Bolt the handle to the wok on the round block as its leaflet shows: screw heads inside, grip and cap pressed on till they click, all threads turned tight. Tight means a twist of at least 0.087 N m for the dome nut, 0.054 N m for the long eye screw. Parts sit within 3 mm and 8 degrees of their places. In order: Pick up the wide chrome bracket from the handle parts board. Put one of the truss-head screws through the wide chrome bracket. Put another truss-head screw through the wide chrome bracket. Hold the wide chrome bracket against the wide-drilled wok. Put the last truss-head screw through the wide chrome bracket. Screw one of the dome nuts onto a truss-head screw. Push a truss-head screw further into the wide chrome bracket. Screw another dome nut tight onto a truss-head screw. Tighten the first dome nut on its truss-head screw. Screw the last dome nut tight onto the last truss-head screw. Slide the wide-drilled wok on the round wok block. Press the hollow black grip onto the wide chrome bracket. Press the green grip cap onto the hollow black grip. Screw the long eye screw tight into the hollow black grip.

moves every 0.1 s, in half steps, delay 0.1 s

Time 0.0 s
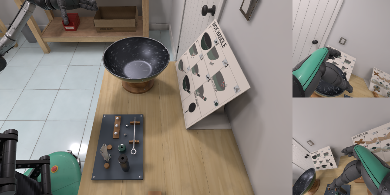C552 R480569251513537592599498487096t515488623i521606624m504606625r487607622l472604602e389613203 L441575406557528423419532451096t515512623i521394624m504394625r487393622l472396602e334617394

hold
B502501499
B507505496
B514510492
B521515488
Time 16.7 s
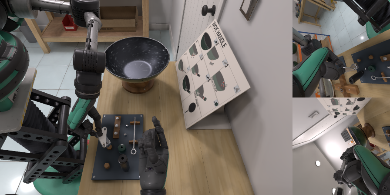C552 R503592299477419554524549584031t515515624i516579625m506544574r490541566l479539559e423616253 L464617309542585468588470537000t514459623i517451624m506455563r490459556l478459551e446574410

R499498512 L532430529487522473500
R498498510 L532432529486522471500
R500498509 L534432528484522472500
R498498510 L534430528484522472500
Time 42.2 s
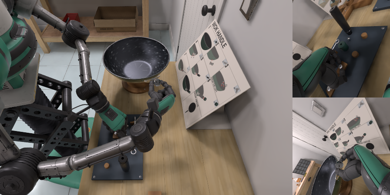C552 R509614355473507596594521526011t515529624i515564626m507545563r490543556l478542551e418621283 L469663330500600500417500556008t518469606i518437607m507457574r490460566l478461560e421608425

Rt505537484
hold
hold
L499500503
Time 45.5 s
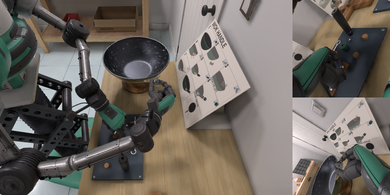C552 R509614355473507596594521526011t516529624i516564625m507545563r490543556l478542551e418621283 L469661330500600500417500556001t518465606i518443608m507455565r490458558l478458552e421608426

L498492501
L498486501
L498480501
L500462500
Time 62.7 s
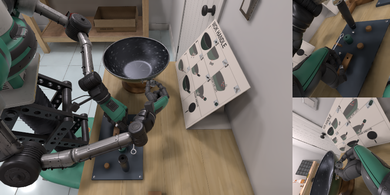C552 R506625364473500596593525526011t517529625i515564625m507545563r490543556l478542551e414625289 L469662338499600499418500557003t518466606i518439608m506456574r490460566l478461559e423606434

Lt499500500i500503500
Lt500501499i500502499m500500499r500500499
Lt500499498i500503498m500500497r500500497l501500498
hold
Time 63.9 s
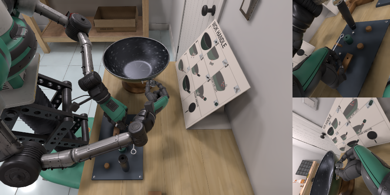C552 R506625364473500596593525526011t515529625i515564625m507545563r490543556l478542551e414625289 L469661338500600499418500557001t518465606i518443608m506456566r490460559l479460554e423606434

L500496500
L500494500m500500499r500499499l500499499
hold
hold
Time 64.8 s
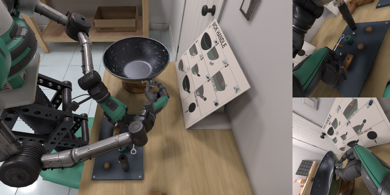C552 R506625364473500596593525526011t515529625i515564625m507545563r490543556l478542551e414625289 L469660338500600499418500557001t518465606i518443608m506456564r490459557l478459552e423605435

L500464500
L500444500
L500430500e518474505
L499422503500498500500e520470506
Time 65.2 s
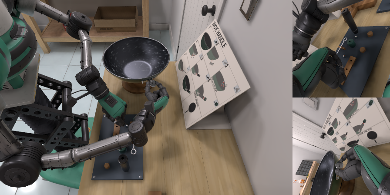C552 R506625364473500596593525526011t515529625i515564625m507545563r490543556l478542551e414625289 L469651338500600499417500557001t518465606i518443608m506456564r490459557l478459552e425602436

L500416509496494502500e515474513
L500418522492490502500e506482526
L499424540484484503500e493490546
L498434556478476504500
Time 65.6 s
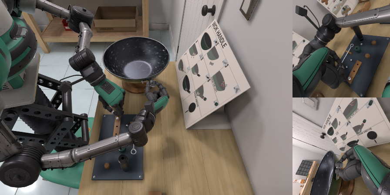C552 R506625364473500596593525526011t515529625i515564625m507545563r490543556l478542551e414625289 L469634341499600495415502552001t518465606i518443608m506456564r490459557l478459552e427598441

L497444563476472505500
L497452563476472505500
L497456563475472503500
L497456563473472504500
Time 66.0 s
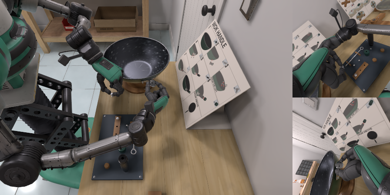C552 R506625364473500596593525526011t515529625i515564625m507545563r490543556l478542551e414625289 L468624352499598479407506536001t518465606i518443608m506456564r490459557l478459552e422599451

L495456564474472506500
L497456563476472505500
L497458563476472505500e458500551
L496458562473474504500
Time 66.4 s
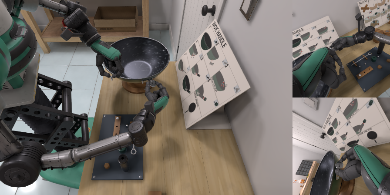C552 R506625364473500596593525526011t515529625i515564625m507545563r490543556l478542551e414625289 L468615364502592462401508515001t518465606i518443608m506456564r490459557l478459552e413602462

L499462558473474504500
L504472554476472505500
L511482546476472505500
L515490540473472504500
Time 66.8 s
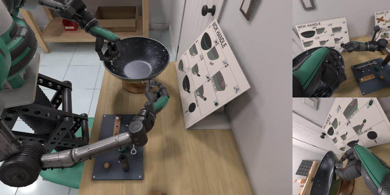C552 R506625364473500596593525526011t515529625i515564625m507545563r490543556l478542551e414625289 L469606377509583444401505491001t518465606i518443608m506456564r490459557l478459552e401603472

L518500533473472504500
L523508529475472503500
L526512527475472503500
L526512527475472503500
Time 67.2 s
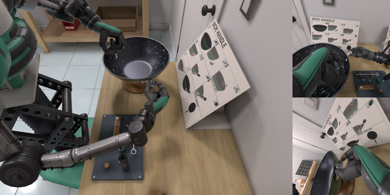C552 R506625364473500596593525526011t515529625i515564625m507545563r490543556l478542551e414625289 L473606383519571432404499471001t518465606i518443608m506456564r490459557l478459552e394607473

L526512525473472504500
L526512525473472504500e477518493
L525512524475472503500
L526512525476472505500
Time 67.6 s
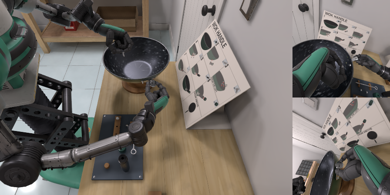C552 R506625364473500596593525526011t515529625i515564625m507545563r490543556l478542551e414625289 L479608388531558425412488454001t518465606i518443608m506456564r490459557l478459552e388611472

L530516521473472504500
L536522516475472503500
L549536501479476503500
L560546487486484502500
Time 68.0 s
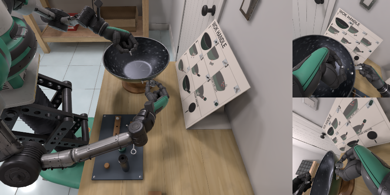C552 R506625364473500596593525526011t515529625i515564625m507545563r490543556l478542551e414625289 L485611392543547423422478442001t518465606i518443608m506456564r490459557l478459552e386615468

L565554473492492502500
L564554467e536512456
L552544464e536508460
L536532465e529506464
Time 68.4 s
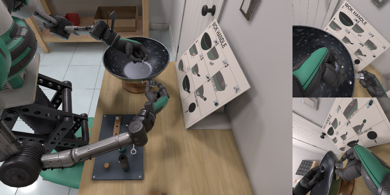C552 R506625364473500596593525526011t515529625i515564625m507545563r490543556l478542551e414625289 L500622387548543423426472438001t518465606i518443608m506456564r490459557l478459552e393620456

L522520472
L515510480
L506506488
hold
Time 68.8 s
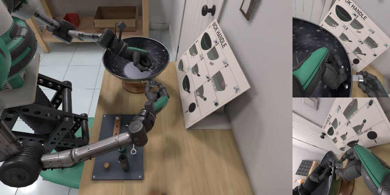C552 R506625364473500596593525526011t515529625i515564625m507545563r490543556l478542551e414625289 L504626382548543423426472438001t518465606i518443608m506456564r490459557l478459552e396621452

hold
L500498500
hold
R500498500502500499500
R499498498504502498500t505537484
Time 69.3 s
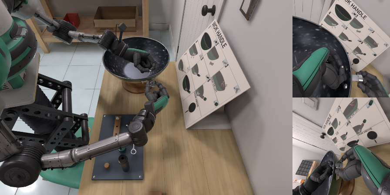C552 R506625364473500596593525526011t515529625i515564625m507545563r490543556l478542551e414625289 L505626381548543423426473438001t518465606i518443608m506456564r490459557l478459552e396621452

hold
hold
hold
hold
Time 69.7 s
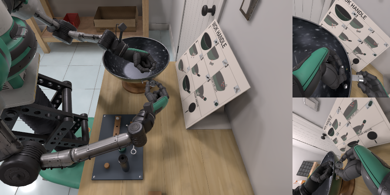C552 R506625364474499597594524525011t516529625i515564625m507545563r490543556l478542551e414625290 L505626381548543423426473438001t518465606i518443608m506456564r490459557l478459552e396621452

L504500494502498499500
L506502490
L506502490
L505502496499500498500
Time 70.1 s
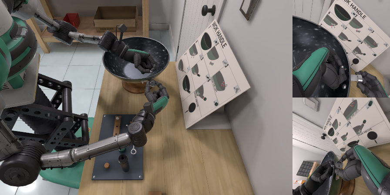C552 R506625364474499597594524525011t516529625i515564625m507545563r490543556l478542551e414625290 L506627380549543424427473437001t518465606i518443608m506456564r490459557l478459552e397621450

hold
hold
hold
hold
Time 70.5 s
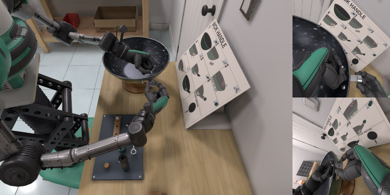C552 R506625364474499597594524525011t516529625i515564625m507545563r490543556l478542551e414625290 L506627379549542424426474438001t518465606i518443608m506456564r490459557l478459552e397621450

L499500498
L501502497
L501502497
L501500497
L501500497
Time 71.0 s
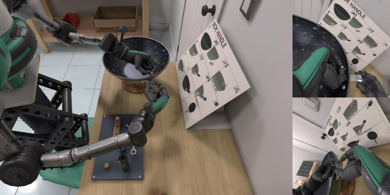C552 R506625364474499597594524525011t516529625i515564625m507545563r490543556l478542551e414625290 L506627379549542424426474438001t518465606i518443608m506456564r490459557l478459552e397621449

L501500497
L501500497
L501502497
L501502497
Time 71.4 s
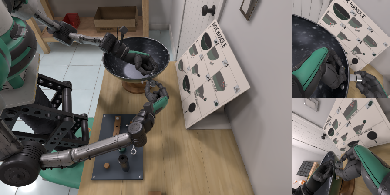C552 R506625364474499597594524525011t516529625i515564625m507545563r490543556l478542551e414625290 L506627378549542424426474438001t518465606i518443608m506456564r490459557l478459552e397621449

L501502497
L501500497
L501500497
L503502496
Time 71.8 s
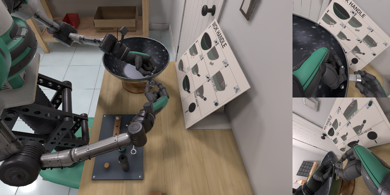C552 R506625364474499597594524525011t516529625i515564625m507545563r490543556l478542551e414625290 L507628378549542424426473438001t518465606i518443608m506456564r490459557l478459552e398621448

hold
L501502497
Rt503537484 L501500497
L501502497t500498499i501504497r500499500
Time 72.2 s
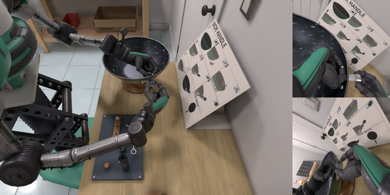C552 R506625364474499597594524525011t516529625i515564625m507545563r490543556l478542551e414625290 L507628377549542424426474438001t518465606i518443608m506456564r490459557l478459552e398621448

L501500497
L501502497
hold
L501502497
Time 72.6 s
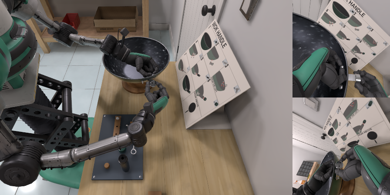C552 R506625364474499597594524525011t516529625i515564625m507545563r490543556l478542551e414625290 L507628377549542424426474438001t518466606i519443607m506456564r490458557l478459552e398622447

L503502496
hold
L501500497
hold
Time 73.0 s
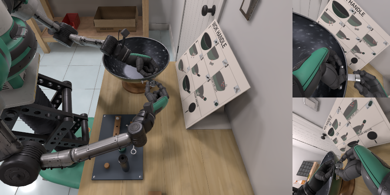C552 R506625364474499597594524525011t516529625i515564625m507545563r490543556l478542551e414625290 L508629376549542424426474438001t518466606i519443607m506456564r490458557l478459552e398622446

hold
L500500500
hold
hold
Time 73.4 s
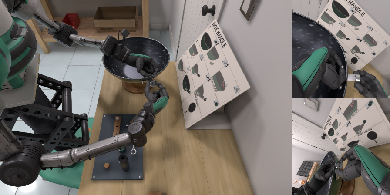C552 R506625364474499597594524525011t516529625i515564625m507545563r490543556l478542551e414625290 L508629376549542424426474438001t518466606i519444607m506456564r490458557l478459552e398622446

hold
Li500502499
Lt500499500i500501500
Lt500501500i500499500
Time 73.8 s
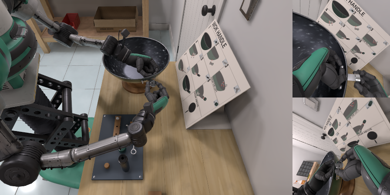C552 R506625364474499597594524525011t516529625i515564625m507545563r490543556l478542551e414625290 L508629376549542424426474438001t518466606i519443607m506456564r490458557l478459552e398622446

Lt500502500i500498500
Lt500503500i500497500
Lt500504500i500497500
Lt500505501i500497500
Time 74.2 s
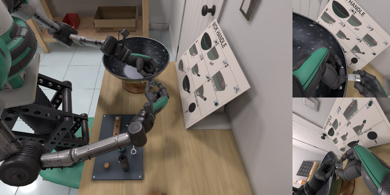C552 R506625364474499597594524525011t516529625i515564625m507545563r490543556l478542551e414625290 L508629376549542424426473438005t518468606i519441607m506456564r490458557l478459552e398622447

Lt500505501
hold
hold
hold
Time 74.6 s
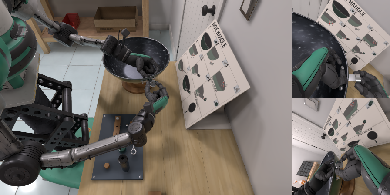C552 R506625364474499597594524525011t516529625i515564625m507545563r490543556l478542551e414625290 L508629376549542424426473438009t518471606i519439607m506456564r490458557l478459552e398622447

hold
Lt501503501
L497496499
L492492506
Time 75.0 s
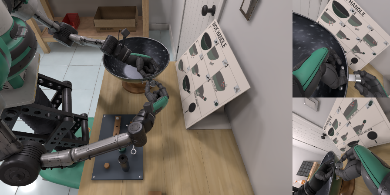C552 R506625364474499597594524525011t516529625i515564625m507545563r490543556l478542551e414625290 L508629377549542424426473438009t518471607i519439607m506456564r490458557l478459552e398622447

L482482518
L470472530t500498500i499499500m500500502r500500502l500500501e483494535
L455458541t499497499i499498500m500501505r500500503l501502503e474490548
L438444547t499497499m500501507r500501504l500501503e462488556
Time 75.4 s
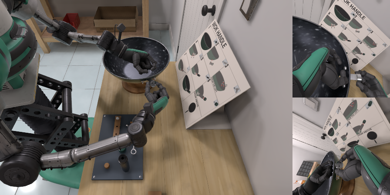C552 R506625364474499597594524525011t516529625i515564625m507545563r490543556l478542551e414625290 L502623382549542424427473438010t518471607i518438607m506456566r490458559l478459553e395621453

L427436546504504500500m500500506r500500504l501502504e458484560
L422436540511510499500m500500505l501502503e464476564
L431446522516518497500m500500502r500500502l501501503e478470560
L448462503522524496500m500500502r499500502l500500502
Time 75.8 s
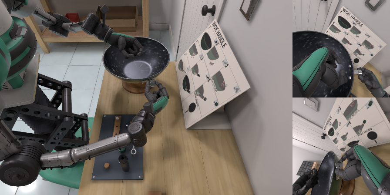C552 R506625364474499597594524525011t516529625i515564625m507545563r490543556l478542551e414625290 L488612390547546424424477439008t518470606i518436608m506457573r490458563l479461557e388618462

L462476485525528497500
L469482477527530496500r500501501l500500501
L473486475527530496500r500501501l500500501
L473486475527530496500
